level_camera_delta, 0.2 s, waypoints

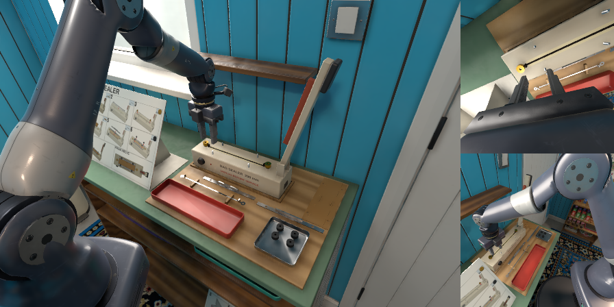R -98 463 732, 0 100 0, 74 0 -67, 41. Base. Camera 600, -3 59 81, 100 6 0

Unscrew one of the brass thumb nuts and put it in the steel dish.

R486508527500501500500
